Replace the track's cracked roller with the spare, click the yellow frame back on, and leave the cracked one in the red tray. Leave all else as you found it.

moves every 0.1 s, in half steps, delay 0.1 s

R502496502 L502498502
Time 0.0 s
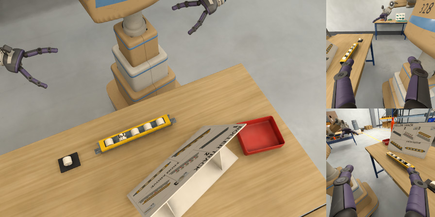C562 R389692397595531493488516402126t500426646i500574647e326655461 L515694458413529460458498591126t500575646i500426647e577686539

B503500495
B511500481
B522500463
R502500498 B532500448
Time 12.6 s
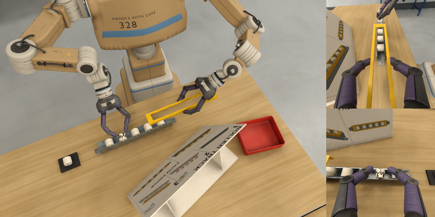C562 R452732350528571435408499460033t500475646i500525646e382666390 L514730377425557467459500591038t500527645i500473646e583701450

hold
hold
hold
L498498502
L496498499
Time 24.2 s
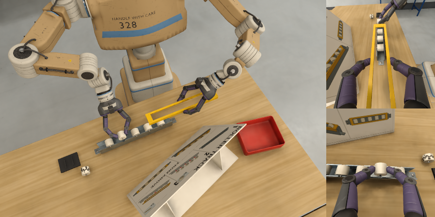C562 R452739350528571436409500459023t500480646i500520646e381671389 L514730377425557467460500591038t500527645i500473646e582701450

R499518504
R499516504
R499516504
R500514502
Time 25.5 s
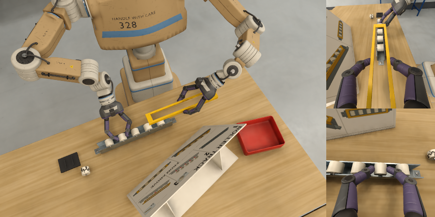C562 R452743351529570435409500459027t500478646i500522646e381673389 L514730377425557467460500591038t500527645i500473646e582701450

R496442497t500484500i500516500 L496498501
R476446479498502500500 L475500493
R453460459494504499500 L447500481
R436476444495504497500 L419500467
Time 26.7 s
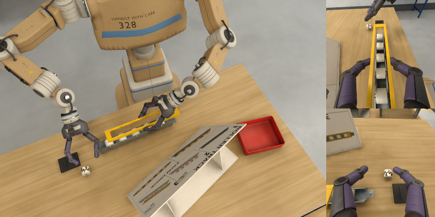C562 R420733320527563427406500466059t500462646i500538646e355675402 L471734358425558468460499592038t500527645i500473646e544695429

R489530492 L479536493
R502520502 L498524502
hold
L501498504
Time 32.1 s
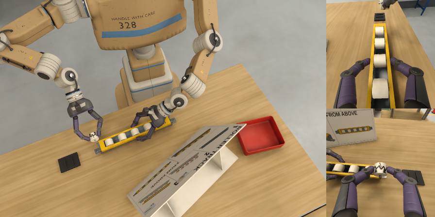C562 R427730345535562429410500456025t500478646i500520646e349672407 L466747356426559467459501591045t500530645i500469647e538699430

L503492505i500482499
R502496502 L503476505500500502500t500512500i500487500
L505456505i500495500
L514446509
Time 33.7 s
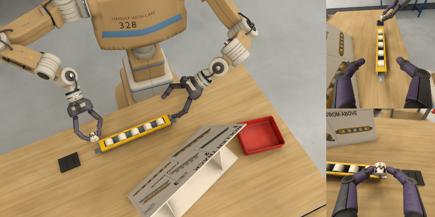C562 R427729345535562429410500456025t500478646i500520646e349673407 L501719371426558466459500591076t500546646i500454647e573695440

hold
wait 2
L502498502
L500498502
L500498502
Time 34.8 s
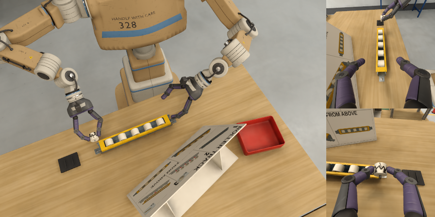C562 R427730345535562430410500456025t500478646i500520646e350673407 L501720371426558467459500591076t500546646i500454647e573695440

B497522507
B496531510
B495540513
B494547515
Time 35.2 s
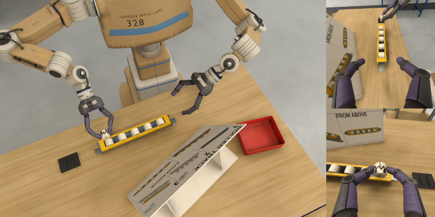C562 R443729349537562431412500453025t500478646i500520646e364672409 L516720377427558464457500590076t500546646i500454647e587695449

B493554518
B492561520
B492566521
B491569522
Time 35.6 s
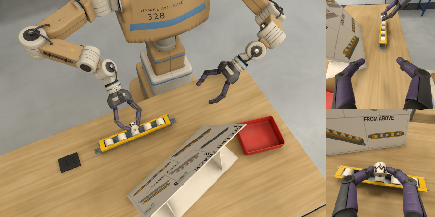C562 R473730358541562433414500448025t500478646i500520646e391672414 L544720390429558460452500588076t500546646i500454647e611695466

B491570523
B491571523
B491570523
B490569523
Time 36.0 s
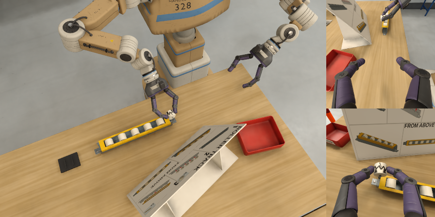C562 R509730371545562436418500443025t500478646i500520646e423673421 L578720408432558456446500584076t500546646i500454647e639695488

B491566521
B492562520
B493557519
B493551517
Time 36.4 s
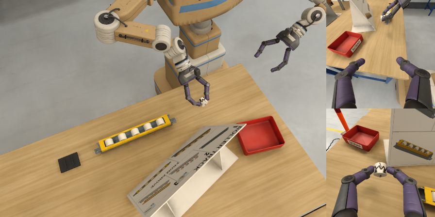C562 R540729385549562438422500438025t500478646i500520646e451673430 L606720426434558452441500581076t500546646i500454647e662695509

B494543514
B496535511
B497526508
B498517505
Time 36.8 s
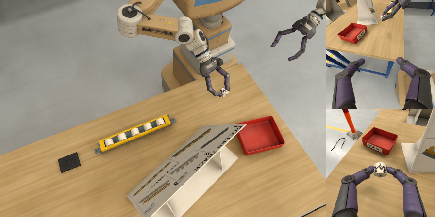C562 R558729394551562440424500435025t500478646i500520646e467673436 L623720437436558449438500579076t500546646i500454647e675695522

R496498501500498500500
hold
hold
hold
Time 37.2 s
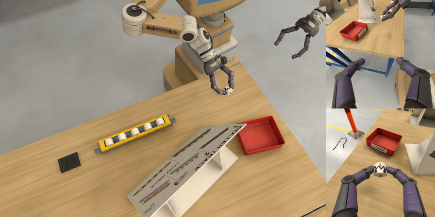C562 R559730395552562441425500434025t500478646i500520646e468673437 L624720438436558449438500578076t500546646i500454647e677695524

hold
hold
hold
hold
R516496481
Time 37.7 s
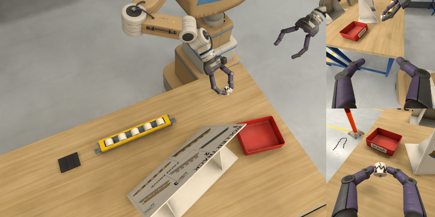C562 R559729395552562441425500434025t500478646i500520646e468673437 L624720438436558449438500578076t500546646i500454647e677695524

R533498458
R550500437
R558498426
R564496419i500482494
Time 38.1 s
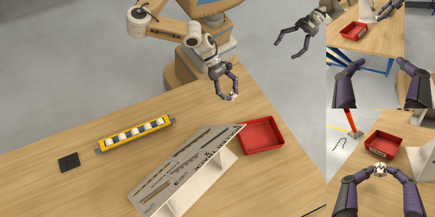C562 R567730385551562441425500434025t500478646i500520646e478673432 L624720438436558449438500578076t500546646i500454647e677695524

R562496419
R562496419
R565498416
R564496418498502500500
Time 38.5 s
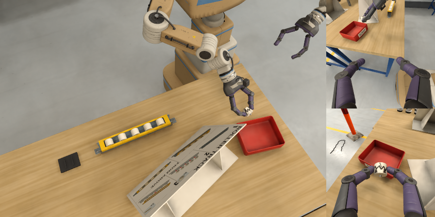C562 R580731367551562441425500434025t500478646i500521646e495674427 L624720438436558449438500578076t500546646i500454647e677695524

R559496423
R551496435e604502503
R539496449e594502510
R522492472e561502509
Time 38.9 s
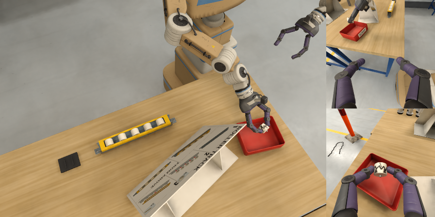C562 R592731351551562441424500435025t500479646i500521646e515674427 L624720438436558449438500578076t500546646i500454647e677696524

hold
hold
R497496504
R500500502
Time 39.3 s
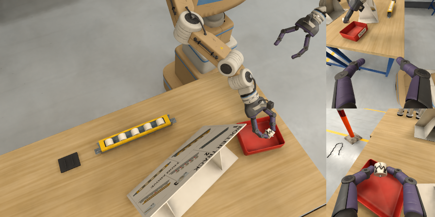C562 R594731348551562440424500435025t500479646i500521646e517674428 L624720438436558449438500578076t500546646i500454647e677695524

R500516502
R500534500e523518505
R500550500e525530507
R502556502
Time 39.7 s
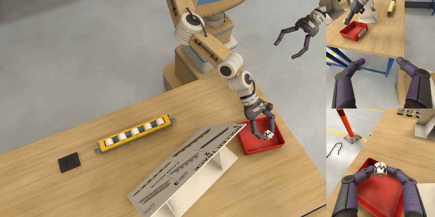C562 R594736348551562440424500435025t500479646i500521646e520677428 L624720438436558449438500578076t500546646i500454647e677695524

R497552504
R499540504
R499530504
R499522506
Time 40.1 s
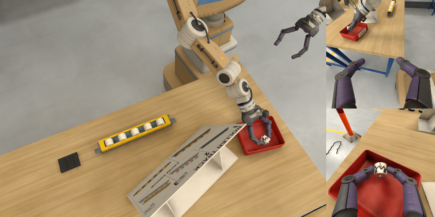C562 R594747347551562440424500435025t500479646i500521646e523684429 L624720438436558449438500578076t500546646i500454647e677695524

R497510505
R497500505
hold
hold
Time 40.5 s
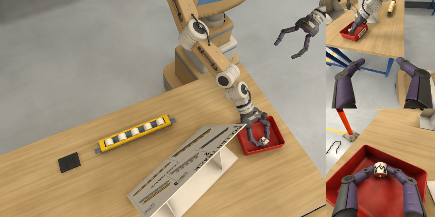C562 R594750347551562440424500435025t500479646i500521646e523686430 L624720438436558449438500578076t500546646i500454647e677695524

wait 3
R497496505
hold
R497496505
hold
hold
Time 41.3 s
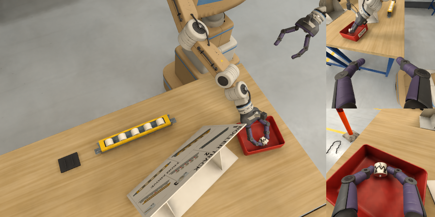C562 R594750348551562440424500435025t500479646i500521646e522685429 L624720438436558449438500578076t500546646i500454647e677695524

Rt500507498i500490498
R499496506498500498500t500501500i500499500
Rt500498500i500502500
R497492505t500496500i500504500
R497470504t500489500i500510500
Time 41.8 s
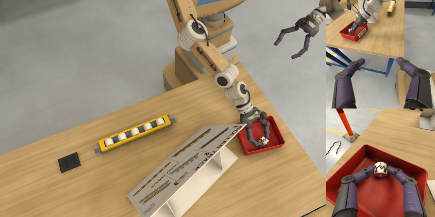C562 R594750348552561440424500435029t500477646i500523647e521685429 L624720438436558449438500578076t500546646i500454647e677695524

R497444504502500502500t500483500i500516500
R491420512t500487500i500513500
R483408523t500493500
R467410538500500500500t500499500
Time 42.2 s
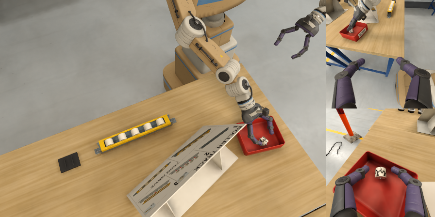C562 R593738349551562440424500435058t500462646i500536647e515675428 L624720438436558449438500579076t500546646i500454647e677695524

R457412550
R459430549
R470448537
R483470523
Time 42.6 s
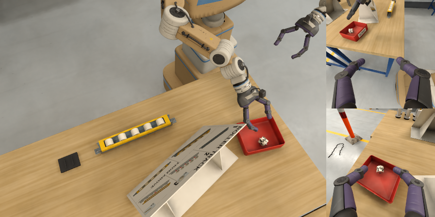C562 R585722358551561440424500435060t500461646i500538647e501665428 L624719438436558449438500579076t500546646i500454647e677695524

hold
hold
hold
R499496504
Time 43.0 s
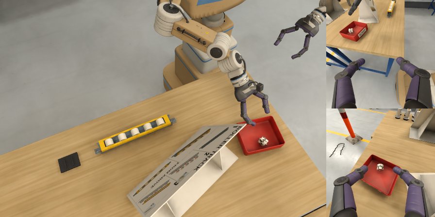C562 R584720359551562440424500435060t500461646i500538647e500664428 L624720438436558449438500578076t500546646i500454647e677695524

hold
hold
hold
hold
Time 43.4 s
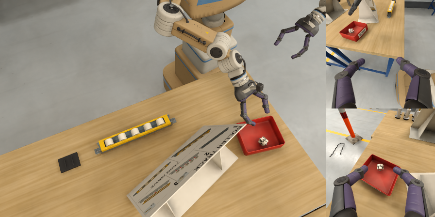C562 R584720359551562440424500435060t500461646i500538647e500664428 L624720438436558449438500578076t500546646i500454647e677695524

hold
hold
hold
hold
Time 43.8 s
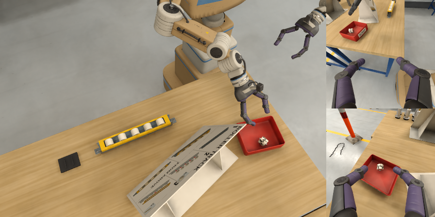C562 R584720359551562440424500435060t500461646i500538647e500664428 L624720438436558449438500578076t500546646i500454647e677695524

done
